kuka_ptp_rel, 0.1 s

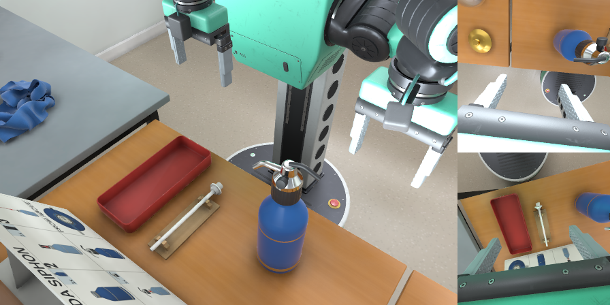R joints 114 10 -82 101 117 -95 95, 420 74 352, -4 1 -100, 1 100 1, 110. L joints 158 77 -131 117 113 -106 37, 414 432 342, 0 0 -100, -4 -100 0, 84. Torso joints 529. Camera 814 512 722, -50 -49 -71, -67 74 -3

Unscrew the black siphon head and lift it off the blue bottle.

R: PTP_REL {A1 -2.05, A2 0.10, A3 -0.54, A4 -0.89, A5 0.73, A6 1.08, A7 0.37}
L: PTP_REL {A1 -3.18, A2 -1.33, A3 3.85, A4 0.80, A5 1.50, A6 0.55, A7 -0.98}
SET_torso({t1 1.1})
